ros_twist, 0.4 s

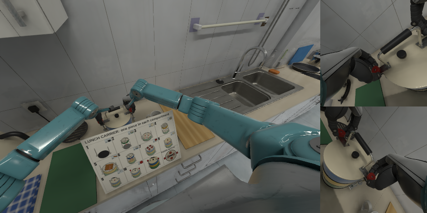R 610 -85 185, -1 0 -100, 93 38 -1, 20, tips 14 29 124, 23 63 124, 7 64 125. L 599 93 186, 0 1 -100, -98 -19 0, 20, tips 17 -30 124, 24 -65 125, 6 -66 125. Base. Head -26 45. Camera 104 -36 684, 64 -31 -70, -44 -90 0

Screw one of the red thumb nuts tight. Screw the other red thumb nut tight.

right_twist: {linear: {x: 0.002, y: 0.000, z: 0.002}, angular: {x: 0.01, y: -0.01, z: -2.07}}
right_gripper: {position: 0.005}
right_thumb: {thumb_x: 0.000, thumb_y: 0.000, thumb_z: 0.000}
right_index: {index_x: 0.000, index_y: 0.000, index_z: 0.000}
right_middle: {middle_x: 0.000, middle_y: 0.000, middle_z: 0.000}
left_twist: {linear: {x: -0.003, y: -0.001, z: 0.000}, angular: {x: -0.01, y: 0.02, z: -1.78}}
left_gripper: {position: 0.004}
left_thumb: {thumb_x: 0.000, thumb_y: 0.000, thumb_z: 0.000}
left_index: {index_x: -0.001, index_y: 0.004, index_z: 0.000}
left_middle: {middle_x: 0.000, middle_y: 0.005, middle_z: 0.000}
cmd_vel: {linear: {x: 0.000, y: 0.000}, angular: {z: 0.000}}
head: {pan: 0.00, tilt: 0.00}
